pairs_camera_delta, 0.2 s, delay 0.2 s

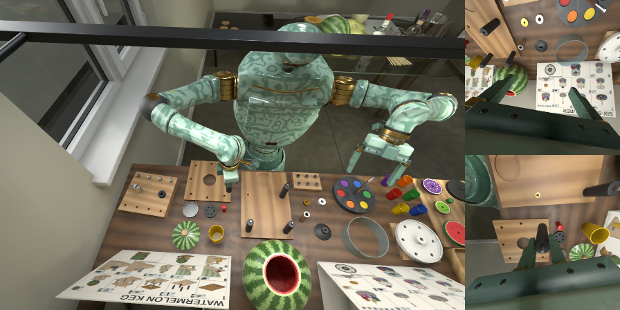R -13 99 792, -2 57 82, 14 82 -56, 25. L 434 63 652, -20 87 45, 92 32 -22, 110. Base. Camera 877, 1 -56 -83

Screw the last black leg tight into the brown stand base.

R: position x=+52 y=-5 z=+1 rotation rx=+1.4 ry=-17.0 rz=-25.2 grip=-11 | base forward=+0 left=+0 turn_left=+0.0
